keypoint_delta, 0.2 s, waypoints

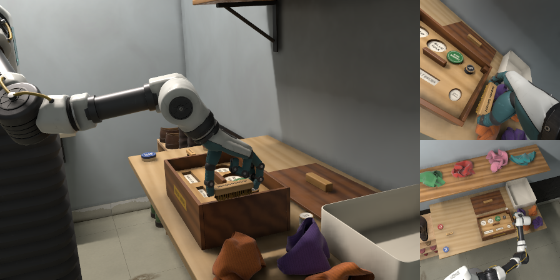R 27 331 805, 0 100 1, 93 0 36, 83, tips 15 -1 124, 24 97 125, 6 97 125, -10 43 56, -22 42 50. Base. Camera 476, -2 27 96, 100 6 0

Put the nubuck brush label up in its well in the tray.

R497496503514501505487500494t501518501i500491501m500491500r500500500l501499500 B480527519
